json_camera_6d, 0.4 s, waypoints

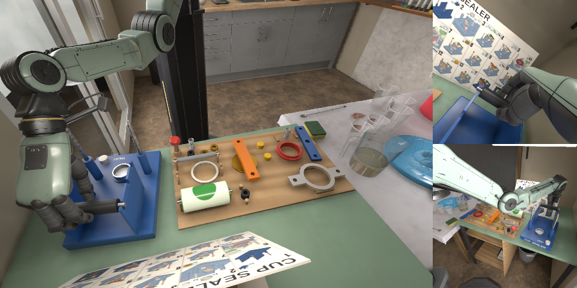R -274 132 417, 2 72 69, 11 69 -72, 24, tips 20 33 148, 31 76 151, 8 77 150, -13 52 67. Camera 1328, -1 -72 -69
{"arm": {"position": [-0.274, 0.132, 0.417], "rotation": [0.994, -0.089, 0.070, 0.112, 0.686, -0.719], "gripper": 0.024, "thumb": [0.020, 0.033, 0.148], "index": [0.031, 0.076, 0.151], "middle": [0.008, 0.077, 0.150], "ring": [-0.013, 0.052, 0.067]}}

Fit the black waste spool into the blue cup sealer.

{"arm": {"position": [-0.274, 0.139, 0.424], "rotation": [0.993, -0.089, 0.072, 0.114, 0.683, -0.721], "gripper": 0.009, "thumb": [0.022, 0.052, 0.143], "index": [0.029, 0.065, 0.147], "middle": [0.007, 0.069, 0.146], "ring": [-0.013, 0.052, 0.067]}}
